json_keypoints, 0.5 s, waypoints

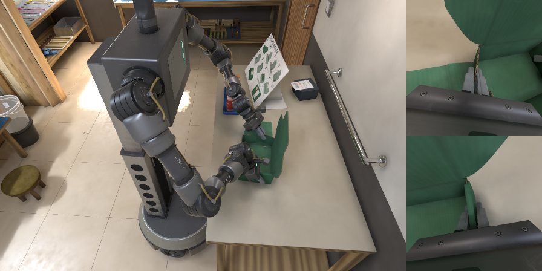R 488 -104 808, 53 -2 -85, -1 -100 2, 13. L 495 142 829, 62 -37 -69, -47 -88 4, 5. Base. Camera 368 -776 1821, -14 66 -74, 99 15 -5
{"right": {"points": [424.1, -101.4, 909.8, 487.7, -87.8, 807.6, 487.4, -120.8, 808.3]}, "left": {"points": [419.6, 186.6, 911.8, 488.5, 131.4, 829.6, 500.5, 153.6, 828.6]}, "base": [0.0, 0.0, 0.000]}

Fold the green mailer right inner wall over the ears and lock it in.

{"right": {"points": [415.6, -101.0, 902.6, 480.9, -86.3, 801.4, 479.8, -122.0, 801.8]}, "left": {"points": [405.7, 143.7, 910.7, 489.2, 116.9, 828.2, 492.9, 136.5, 827.9]}, "base": [-0.1, 0.0, 0.000]}
